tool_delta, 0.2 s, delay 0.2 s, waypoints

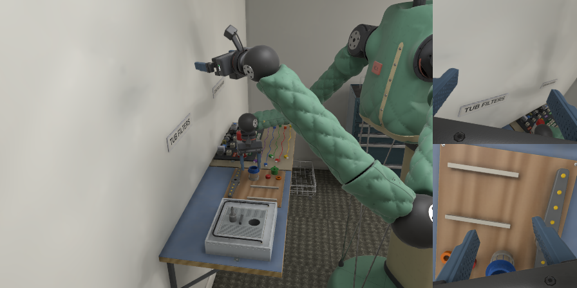R 110 759 1411, 3 98 -19, -99 0 -13, 66. L -14 185 1013, -53 7 84, 83 -13 54, 110. Camera 884, -3 41 91, 100 7 0

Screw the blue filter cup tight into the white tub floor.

R451483493501490492500 L500500500
